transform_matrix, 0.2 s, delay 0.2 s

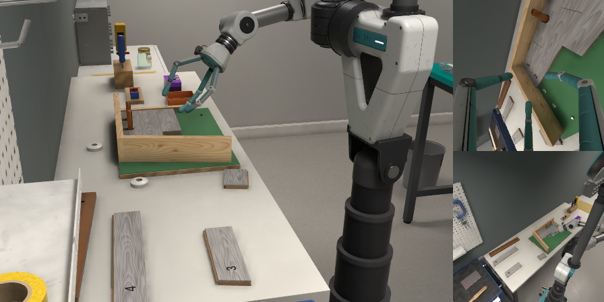R 372 -405 140, 73 20 -66, -69 26 -68, 78, tips 0 -45 199, 39 23 199, -39 23 199. Base. Camera 783 961 614, -35 -85 -40, -93 37 1
matrix: -0.039 -0.687 0.726 0.372 -0.945 0.261 0.197 -0.405 -0.324 -0.678 -0.659 0.140; gripper: 0.078; thumb: 0.000 -0.045 0.199; index: 0.039 0.023 0.199; middle: -0.039 0.023 0.199
base: 0.000 0.000 0.000

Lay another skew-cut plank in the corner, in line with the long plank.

matrix: 0.012 -0.776 0.631 0.404 -0.851 0.323 0.413 -0.280 -0.524 -0.542 -0.657 0.159; gripper: 0.082; thumb: 0.000 -0.048 0.199; index: 0.040 0.024 0.199; middle: -0.041 0.024 0.199
